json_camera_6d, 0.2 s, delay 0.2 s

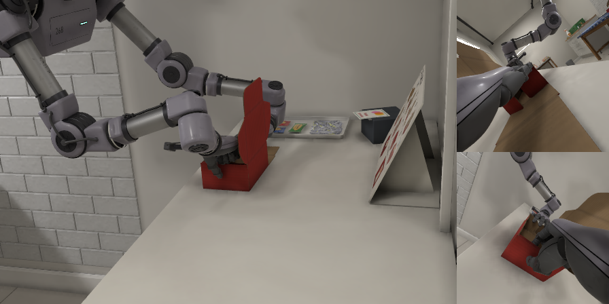R -20 49 1467, 17 79 59, 28 -61 74, 0, tips 15 39 122, 21 55 124, 5 43 68, -12 41 60, -27 38 55. L 51 30 1662, -15 96 -25, 42 29 86, 27, tips 53 -105 75, 30 -141 100, 5 -153 102, -20 -144 97, -43 -118 89. Base. Camera 588, -8 -94 -34
{"right": {"position": [-0.020, 0.049, 1.467], "rotation": [-0.943, -0.040, 0.329, 0.283, -0.614, 0.737], "gripper": 0.000, "thumb": [0.015, 0.039, 0.122], "index": [0.021, 0.055, 0.124], "middle": [0.005, 0.043, 0.068], "ring": [-0.012, 0.041, 0.060], "little": [-0.027, 0.038, 0.055]}, "left": {"position": [0.051, 0.030, 1.662], "rotation": [-0.896, -0.022, 0.443, 0.419, 0.290, 0.861], "gripper": 0.027, "thumb": [0.053, -0.105, 0.075], "index": [0.030, -0.141, 0.100], "middle": [0.005, -0.153, 0.102], "ring": [-0.020, -0.144, 0.097], "little": [-0.043, -0.118, 0.089]}, "base": [0.000, 0.000, 0.000]}

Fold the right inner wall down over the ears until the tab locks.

{"right": {"position": [-0.020, 0.050, 1.468], "rotation": [-0.944, -0.040, 0.327, 0.282, -0.615, 0.737], "gripper": 0.000, "thumb": [0.018, 0.059, 0.114], "index": [0.020, 0.035, 0.114], "middle": [0.005, 0.045, 0.067], "ring": [-0.012, 0.042, 0.059], "little": [-0.027, 0.039, 0.053]}, "left": {"position": [0.044, 0.046, 1.670], "rotation": [-0.903, -0.053, 0.425, 0.399, 0.256, 0.880], "gripper": 0.026, "thumb": [0.050, -0.105, 0.075], "index": [0.029, -0.140, 0.100], "middle": [0.005, -0.154, 0.101], "ring": [-0.020, -0.144, 0.097], "little": [-0.044, -0.121, 0.086]}, "base": [0.000, 0.000, 0.000]}
